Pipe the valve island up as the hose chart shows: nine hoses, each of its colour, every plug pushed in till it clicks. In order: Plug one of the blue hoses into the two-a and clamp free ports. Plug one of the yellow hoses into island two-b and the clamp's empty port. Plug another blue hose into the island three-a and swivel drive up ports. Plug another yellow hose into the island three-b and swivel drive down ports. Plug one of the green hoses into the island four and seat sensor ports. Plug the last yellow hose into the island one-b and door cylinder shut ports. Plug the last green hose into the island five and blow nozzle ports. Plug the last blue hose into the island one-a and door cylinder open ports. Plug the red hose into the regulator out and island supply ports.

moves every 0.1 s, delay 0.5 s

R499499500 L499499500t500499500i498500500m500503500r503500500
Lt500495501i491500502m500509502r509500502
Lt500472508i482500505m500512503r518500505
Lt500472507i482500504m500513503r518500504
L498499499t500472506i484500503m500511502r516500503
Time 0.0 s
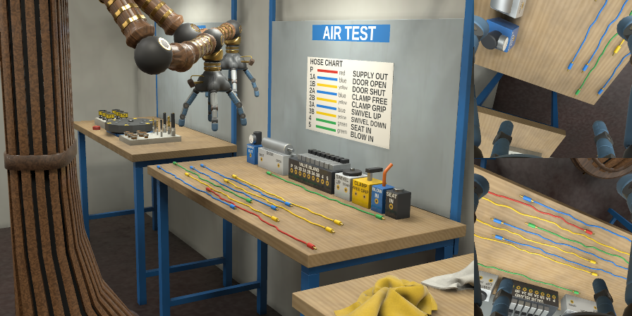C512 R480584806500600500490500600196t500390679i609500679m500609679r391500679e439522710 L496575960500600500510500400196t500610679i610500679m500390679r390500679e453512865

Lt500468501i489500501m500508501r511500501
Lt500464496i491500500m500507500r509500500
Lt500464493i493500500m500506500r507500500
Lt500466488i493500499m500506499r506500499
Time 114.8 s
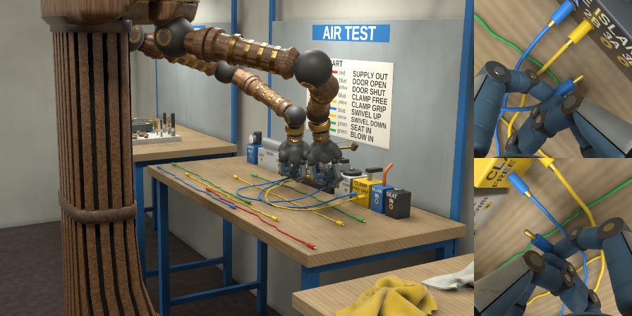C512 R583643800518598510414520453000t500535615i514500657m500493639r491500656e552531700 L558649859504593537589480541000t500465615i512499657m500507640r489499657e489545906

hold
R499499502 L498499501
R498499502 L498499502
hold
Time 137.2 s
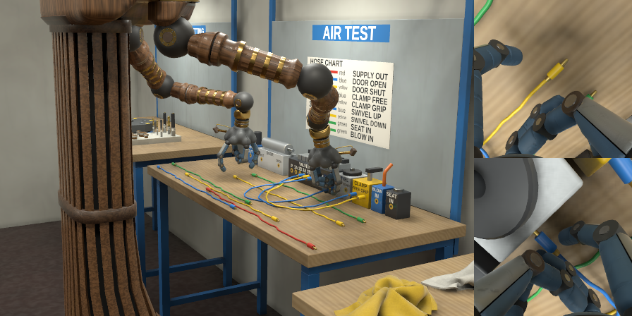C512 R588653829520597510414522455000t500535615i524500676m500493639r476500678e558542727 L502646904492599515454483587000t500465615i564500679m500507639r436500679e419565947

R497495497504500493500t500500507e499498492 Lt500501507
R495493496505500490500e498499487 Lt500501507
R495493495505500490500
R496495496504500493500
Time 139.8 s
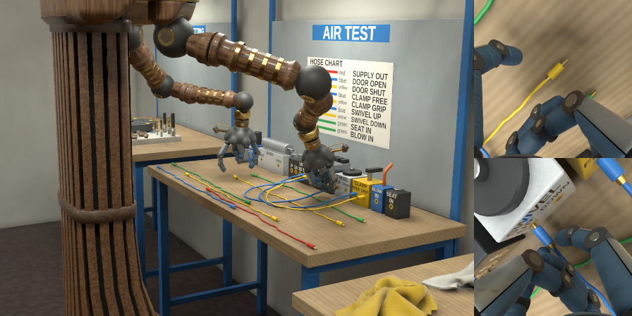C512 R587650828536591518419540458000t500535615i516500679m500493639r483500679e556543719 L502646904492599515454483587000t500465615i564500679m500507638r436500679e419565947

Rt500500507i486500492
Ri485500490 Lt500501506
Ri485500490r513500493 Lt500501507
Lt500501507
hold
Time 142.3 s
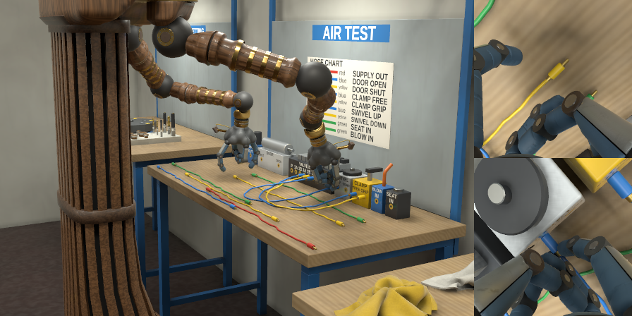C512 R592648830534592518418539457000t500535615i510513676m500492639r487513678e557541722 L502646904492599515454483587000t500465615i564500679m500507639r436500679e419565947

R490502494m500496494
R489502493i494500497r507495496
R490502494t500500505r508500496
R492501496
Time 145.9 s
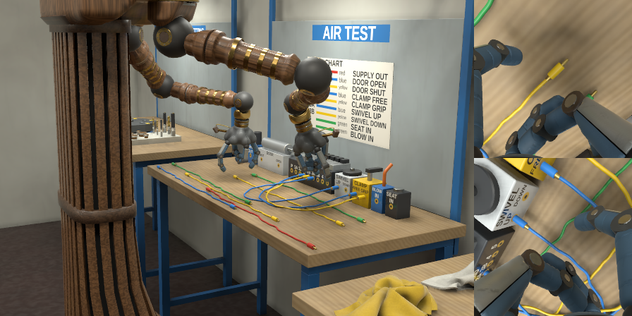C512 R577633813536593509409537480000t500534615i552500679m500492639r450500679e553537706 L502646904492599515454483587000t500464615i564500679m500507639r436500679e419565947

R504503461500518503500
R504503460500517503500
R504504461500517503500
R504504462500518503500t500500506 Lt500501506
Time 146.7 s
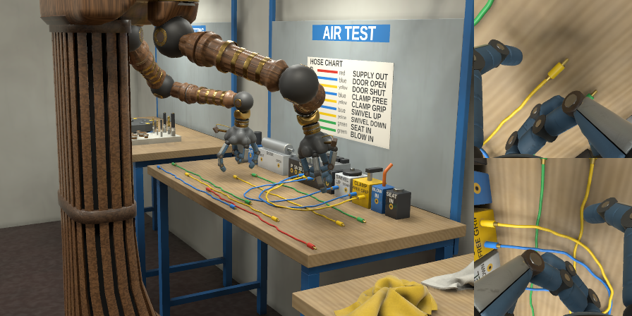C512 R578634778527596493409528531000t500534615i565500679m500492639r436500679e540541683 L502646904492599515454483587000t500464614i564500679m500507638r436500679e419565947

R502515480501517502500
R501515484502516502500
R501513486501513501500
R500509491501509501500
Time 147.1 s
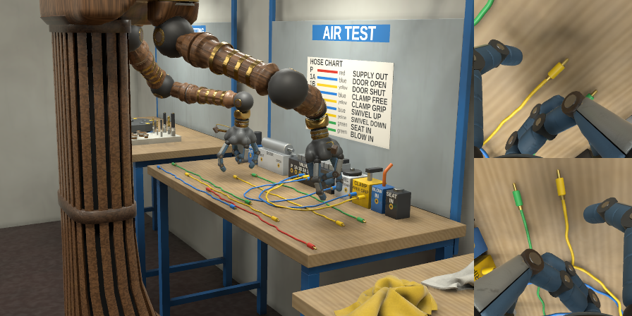C512 R579637762520597488419523554000t500535615i565500679m500492639r436500679e533543674 L502646904492599515454483587000t500464615i564500679m500507639r436500679e419565947

R499505495500506500500
R499501498500503500500
hold
hold
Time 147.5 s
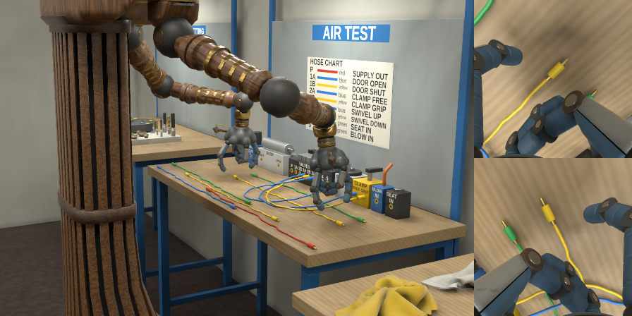C512 R580643753513598486435518574000t500535614i565500679m500492637r436500679e527549671 L502646904492598515454483587000t500464614i564500679m500507638r436500679e419565947

R499499500
Rt500500501m500499498 Lt500501502m500501498
R499501500500502500500 L499502499
R500504501500505500500t500499503m500499499 L500504498t500501503m500501498
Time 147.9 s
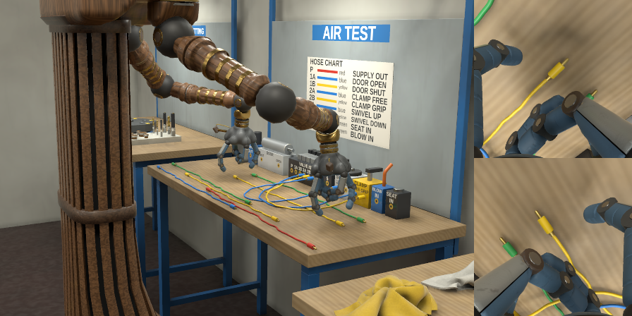C512 R581646750510599486443517580000t500535614i565500679m500492638r436500679e525551670 L502646904492598515454483587000t500464615i564500679m500507639r436500679e419565947

R501507502500508499500 L501508497500501500500m500501498
R501508502499510499500 L501510496t500501503
R501507501499509500500t500500501 L500509496500501499500t500501502
R500505501500506500500 L500506497
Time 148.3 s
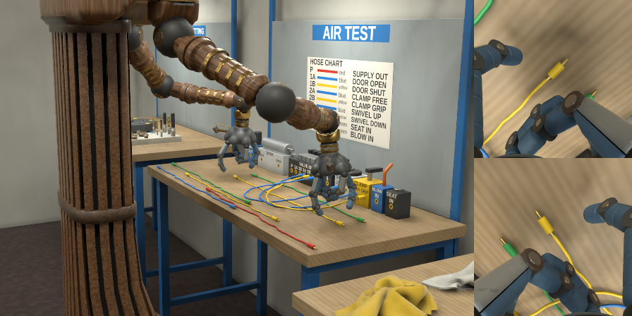C512 R581646750510599486443517580000t500535614i565500679m500492638r436500679e525551670 L502646904492598515454483587000t500465615i564500679m500507639r436500679e419565947

R499502501t500500501 L499503499t500500501
R499500500500501500500 Lt500500501
Rt500500503m500499499 Lt500501503m500501498
Lt500501503
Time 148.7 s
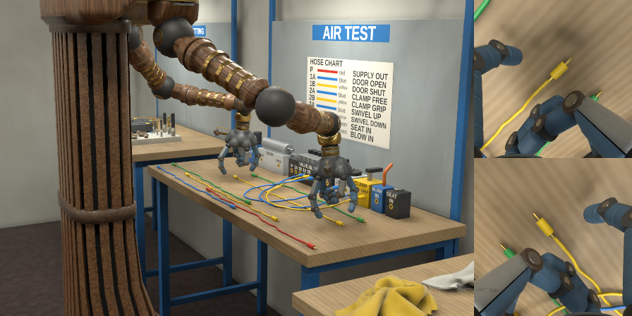C512 R581649750509598485452518586000t500534614i565500679m500493639r436500679e525555673 L503649903492598515455483588000t500465614i564500679m500506640r436500679e420567946

hold
Rt500499502 Lt500500501
R498499501t500500501
Rt500500501 Lt500500501
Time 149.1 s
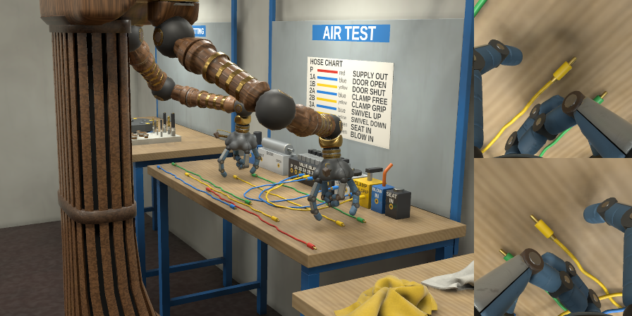C512 R582651750508598484457517589000t500535614i565500679m500493640r436500679e525557674 L503651902493599515455483588000t500465614i564500679m500506640r436500679e420568945

hold
Rt500500503 Lt500501503
Lm500501498
hold
Rt500499502 Lt500500501i499500500m500501500r501500500
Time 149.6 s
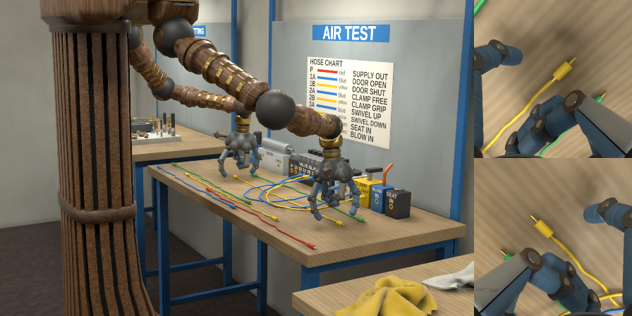C512 R582651750507598484458517589000t500535614i565500679m500493640r436500679e525557674 L503651902493599515455483588000t500465614i564500679m500506639r436500679e420568945

Lm500501498
Rt500500501 Lt500500501i498500500r502500500
Li498500500m500501498r502500500
Rt500500502 Lt500501503i498500500r502500500
Rt500499503 Li498500500r502500500
Li498500500r502500500
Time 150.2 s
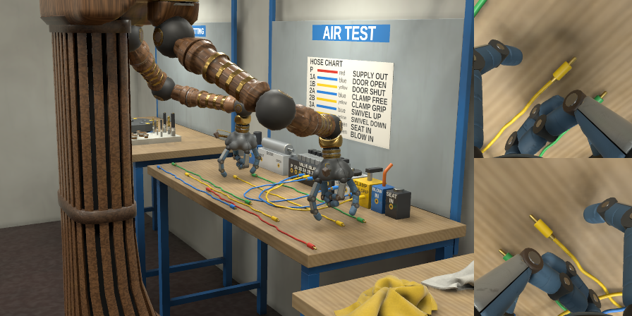C512 R582651751507598484458517589000t500535614i565500679m500493640r436500679e525557674 L503651902493599515455483588000t500465614i564500679m500506640r436500679e420568945

Rt500500501 Lt500500502i498500500r502500500
Lt500500501i498500500r502500500
Rt500500501 Li498500500r502500500
hold
Rt500500503 Lt500501503i498500500r502500500
Li498500500r502500500
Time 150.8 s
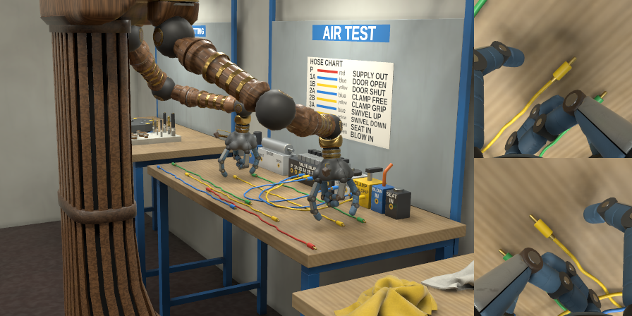C512 R582651751507598484458517589000t500534614i565500679m500493640r436500679e525557674 L503651902493599515455483588000t500465614i561500679m500506640r439500679e420568945

Ri499500501m500499500r501500501 Li498500500r502500500
Rt500499501i499500500m500499498r501500500 Lt500500501i498500499r502500499
Ri498500500r502500500 Li498500500r502500500
Rt500500501i498500500r502500500 Lt500500501i498500500r502500500
Rt500500501i498500500r502500500 Li498500499r502500499
Rt500500502i498500500r502500500 Lt500501503i498500500r502500500
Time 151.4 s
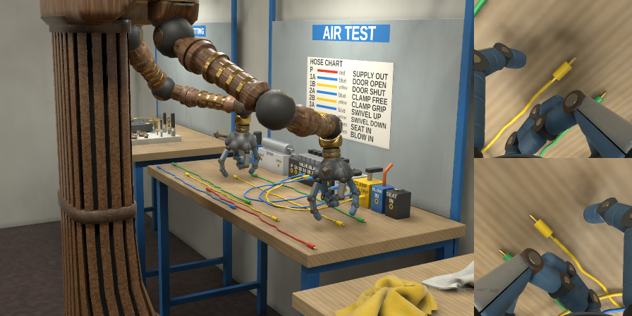C512 R582651751507598484458517589000t500535614i565500679m500493641r435500679e525557674 L503651902493599515455483588000t500465614i559500679m500506640r441500679e420568945

Rt500500503i498500500r502500500 Li498500500r502500500
Ri498500500r502500500 Li498500500r502500500
Rt500500502i498500500r502500500
Ri498500500r502500500 Lt500501501i498500500m500501499r502500500
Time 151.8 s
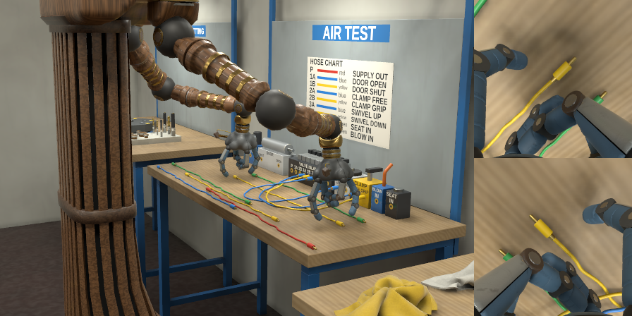C512 R582651751507598484458517589000t500535614i562500679m500494641r438500679e525557674 L503651902493599515455483588000t500465614i555500678m500506640r445500678e420568945

Rt500500501 Li498500500r502500500
Ri498500499r502500499 Lt500501501
Rt500499503i498500500r502500500 Li498500499r502500499
Rt500499508i488500498m500494492r512500498 L499502500t500500506i489500497m500506492r511500497
R499500500t500499507m500494491 L499507501i489500497m500506491r511500497
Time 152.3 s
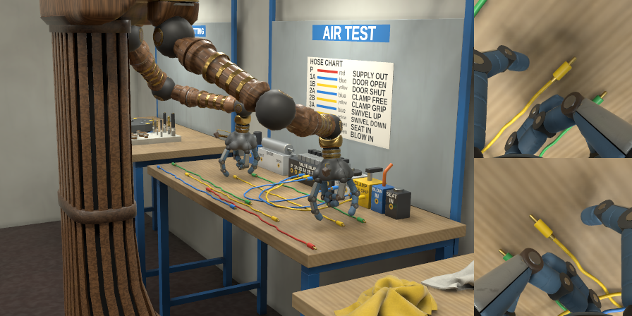C512 R582651751507598484458517589000t500535614i560500679m500494640r440500680e525557674 L503651902493599515455483588000t500465615i554500678m500505641r446500678e420568945

R499502500i488500497r512500497 L498510502t500500507i489500497r511500497
R500504500t500499507i489500497m500494492r511500497 L498510502i489500496m500506491r511500496
R500506499i489500497r511500497 L498510502i489500496r511500496
R499507499t500499505i489500496m500494491r511500496 L498510502t500501504i489500496m500506492r511500496
R499508499t500499504i489500496r511500496 L498510502t500501503i490500495m500506492r510500495
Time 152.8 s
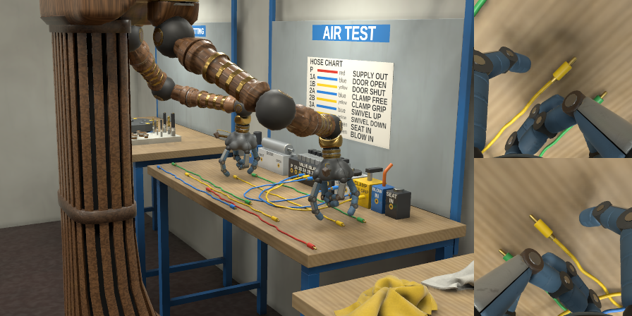C512 R582651751507598484458517589000t500535615i556500679m500494640r444500679e525557674 L503651902493599515455483588000t500466615i549500677m500506641r450500677e420568945

R500508499i489500495r511500495 L498510501i490500495r510500495
R500509498i490500495r510500495 L498509501t500501504i490500494r510500494
R500510498t500499505i490500495m500494491r510500495 L498509502t500501505i490500494r510499494
R500509499t500500506i490500494r510500494 L498508502t500500506i491499494r509499494
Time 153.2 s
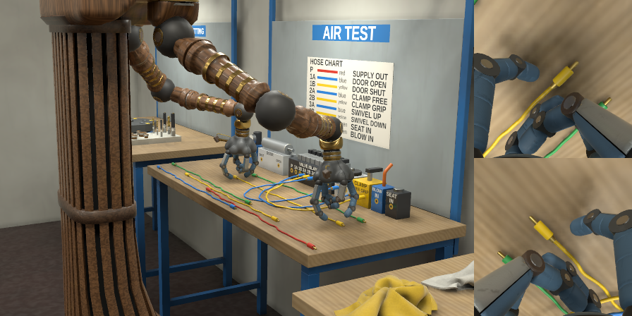C512 R582653750507598484458518589000t500535616i541500675m500494640r459500675e525558674 L503656903492599515455483588000t500465616i535500673m500506640r465500673e419570944

R499507500t500500507i490500494r510500494 L498506501t500500507i491499494m500506492r509498494
R499507499i491500494r509500494 Li492498493r509498493
R499506499i491500494r509500494 Li492498493r508498493
Rt500499504i491501493m500494492r509501493
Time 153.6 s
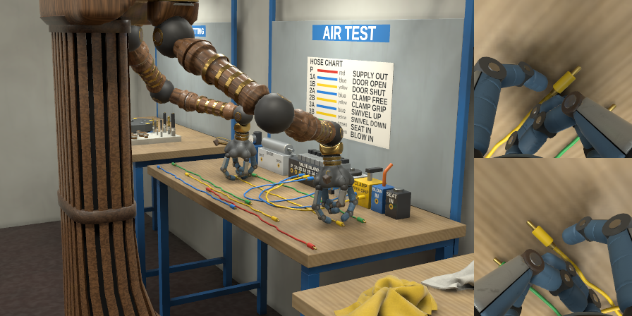C512 R582657749507598484458517589000t500535615i528500670m500493639r472500670e524560675 L503659903493599515455483588000t500466615i522500665m500507639r478501665e419571943

Ri492501493r508501493
Ri492501493r508501493 L499499500
Ri492501493r508501493 L499497500
R499499500 L499495500
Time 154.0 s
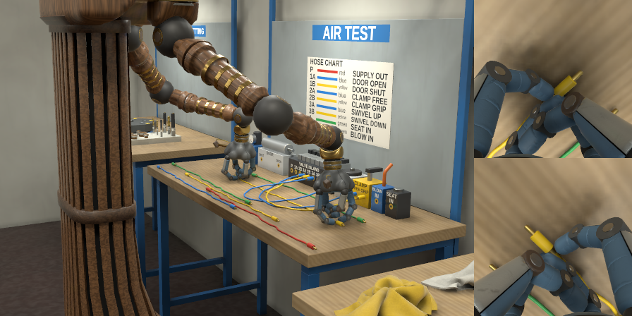C512 R582661749507598484457517589000t500535616i515500661m500494640r485500661e524561675 L503661904493599515455483588000t500465616i512500658m500506640r488499658e419571943

R499497500 L499492500
R499494500 L499489500
R498491500 L499486500
R498488500 L499483500
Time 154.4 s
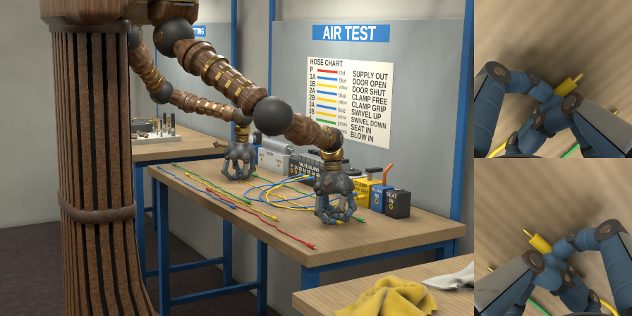C512 R583662749507598484457517589000t500535615i512500657m500494640r489500657e524561676 L503661904493599515455483588000t500465615i512499657m500506640r488499657e418571943

R499486500 L498480500
R499483500 L498483500
R499479500e505488498
R499483500
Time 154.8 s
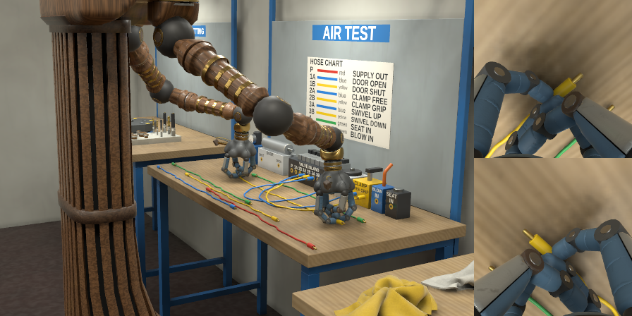C512 R583661749507598484457517589000t500535615i511501657m500493639r489500657e524561675 L503658904493599515456483588000t500465615i512498657m500507639r488498657e418570944

R499492500
R499498500
hold
hold
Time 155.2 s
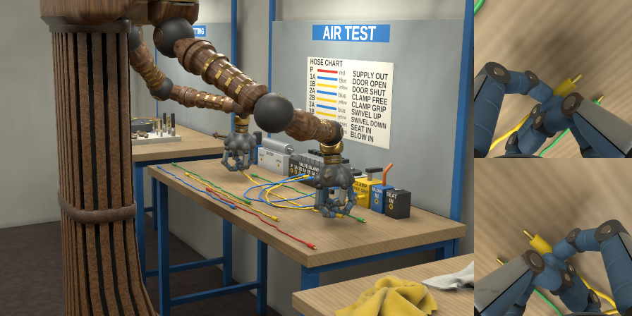C512 R582655749508598484457517589000t500535615i511501657m500493640r489501657e524558674 L502651904493599515455483588000t500465616i512498657m500506640r488498657e418568946

R495498498 L495498498
R490496496 L491496495
R483494492 L484494491
R476492489 L477493487e491498503
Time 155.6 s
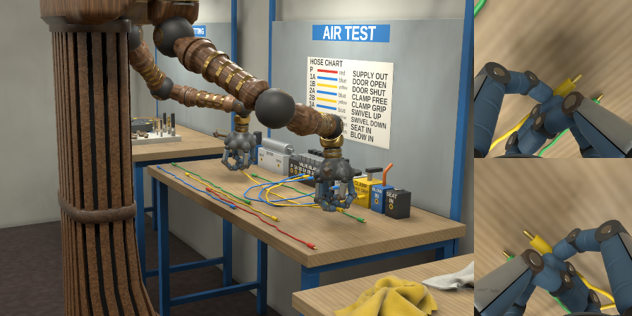C512 R582651749508598484457518589000t500535615i511501657m500493639r489501657e525556673 L502651904493599515455483588000t500465615i512498657m500507639r488498657e419568945

R470490487 L472491484e488499503
R467490485 L469490482
R466490485 L467490481
R465489485 L468489481
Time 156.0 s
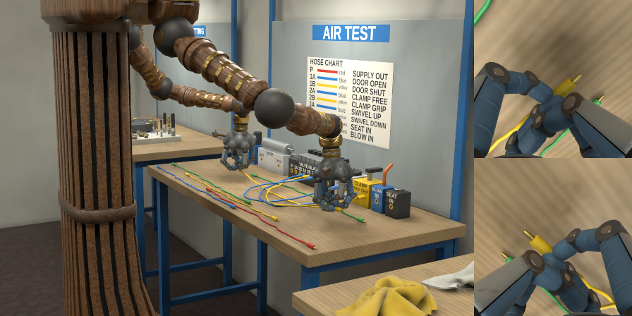C512 R581650748508598484457518589000t500535615i511501657m500493640r489501657e524556672 L501650903493599515455483588000t500465616i512498657m500506640r488497657e417568946

R467488485 L468489482
R468488485 L470488483
R470485486 L472486484e500484509
R472483486 L473484486e506476513
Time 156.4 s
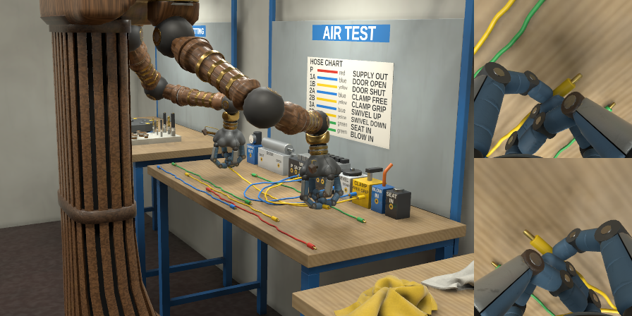C512 R569646743508598484458518589000t500535615i511501657m500493639r489501657e516554663 L489646896493599516455483588000t500465615i512498657m500506640r488497657e411568947

R477482489500499500500 L478482488500501501500e509476512
R482483493500497500500 L484482489499503502500e514476511
R493485499500494501500 L498484493499506502500e521480507
R503487507500490501500 L513487497499509503500
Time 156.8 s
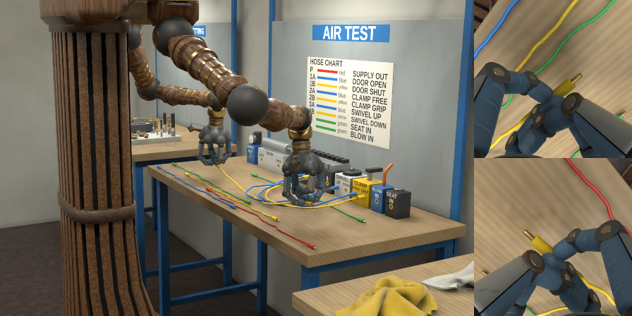C512 R554642736508598484458518589000t500535615i511501657m500493640r489501657e505551655 L476641888494599516455483588000t500465615i512498657m500506640r488497657e404568947

R514489515500486500500 L529489500499512504500
R521492520500484499500 L540491503500515504500
R523493521500483499500 L544492504500517503500
R523492521500483499500 L545492504499517503500
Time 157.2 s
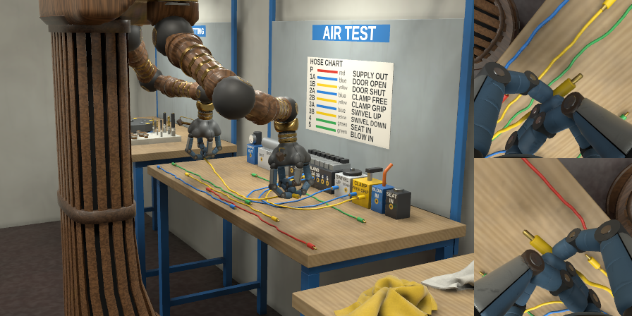C512 R544634732509598485456518588000t500535615i511501657m500493639r489501657e497545648 L466634882493598516457483589000t500465615i512498657m500506640r488498657e407557953

R522493522501483499500 L544493501499517503500
R522493523501482498500 L544495497500517503500
R522495524501482498500 L544499491501517502500
R520497525501482499500 L545502486501517502500
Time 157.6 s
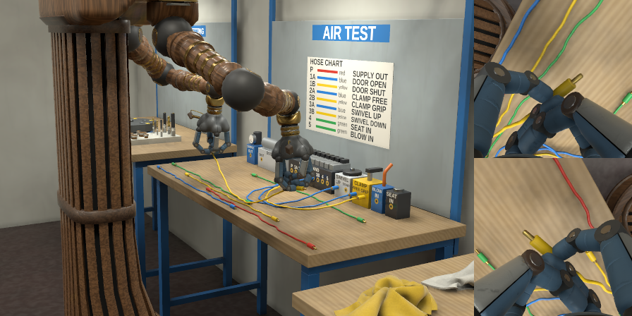C512 R549630737512598487439518578000t500535615i511501657m500493640r489501657e505541651 L478629882491598517475481595000t500465615i512498657m500506640r488498657e422551953

R517500528502483499500 L545504482501517502500
R516503530502483499500 L544505480501517502500
R514504532501482499500 L544506479502518502500e545492470
R514505532501482499500 L544506479502518502500e544491467
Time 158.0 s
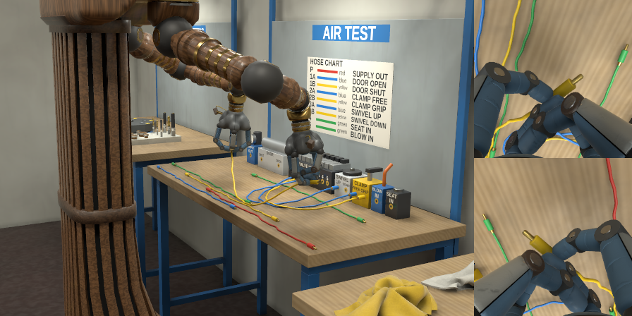C512 R561627747516598491421519559000t500535615i511501657m500493640r489501657e517536657 L498626882490598519502481598000t500465615i512498657m500506640r488498657e441545949

R514505532502483499500 L544506479501517502500e540493466
R513505532502483499500 L544506478501517501500
R513505532502483498500 L542507479502517501500
R513505532502483498500 L539509481502517501500
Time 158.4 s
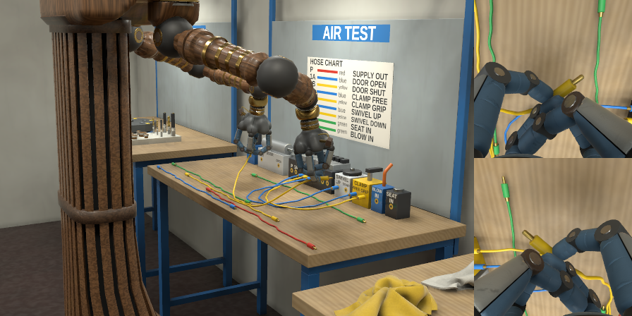C512 R570628759519598497408518536000t500535615i511501657m500493639r489501657e526534664 L518628874490597523528480594000t500465615i512498657m500507639r488498657e461542938

R512507529501482499500 L533513484502517501500
R511509526501482499500 L526518487502518501500
R509512521502483499500 L519523490503518500500e511512475
R506514517502483499500 L513525492503517500500
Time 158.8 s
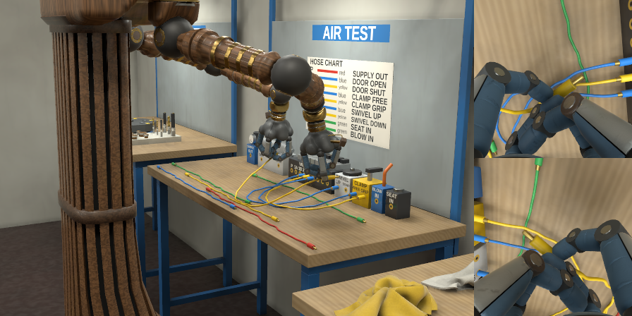C512 R577630773519598503402519510000t500535615i511501657m500493640r489501657e536534674 L539631864492596528553480582000t500465615i512498657m500506640r488498657e479539922

R503514513501484500500 L509524493502515500500
R502513510501487500500 L508521494502513500500
R502509507501491499500 L505515496502509500500
R500505503501494499500 L502509498501506499500
